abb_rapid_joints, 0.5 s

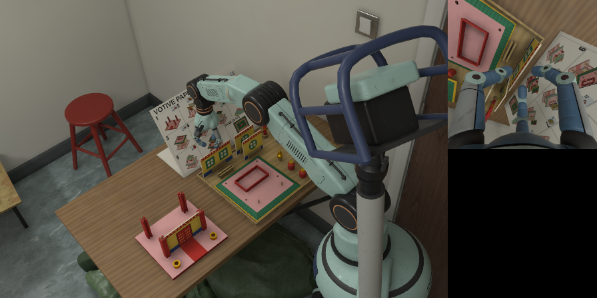R joints 31 54 56 3 67 -3, 548 -337 161, -4 2 -100, 87 -50 -4, 38, tips 0 -28 146, 23 13 146, -23 14 147. Torso joints 298. Base. Camera -25 842 1376, 29 -66 -69, -94 -32 -10
MoveAbsJ [31.1,53.7,56.3,3.4,67.0,-2.7], vmax, fine, tool0;
g_MoveTo 38.5;
Set_thumb [0.0,-28.0,146.1];
Set_index [23.0,13.4,146.5];
Set_middle [-23.4,13.6,146.6];
Set_torso [297.9];
Set_base [0.0,0.0,0.0];

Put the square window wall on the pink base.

MoveAbsJ [32.2,57.4,52.3,3.4,67.4,-3.7], vmax, fine, tool0;
Set_thumb [0.0,-27.9,146.1];
Set_index [22.7,13.8,146.3];
Set_middle [-22.9,13.4,146.8];
Set_base [0.0,0.1,0.0];
